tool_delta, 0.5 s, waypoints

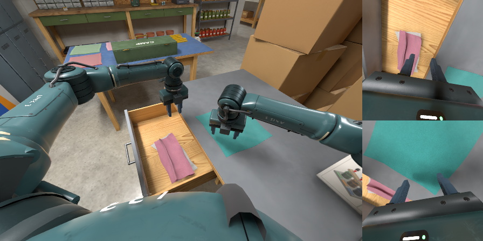R 171 429 346, 16 97 20, 93 -8 -35, 72. L -30 428 471, 0 100 -1, 88 1 47, 40. Base. Head 18 46. Camera 1282, 0 72 70, 100 0 0

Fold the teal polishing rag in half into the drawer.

R484517499508490462487 L480555498500501502500 B500500500
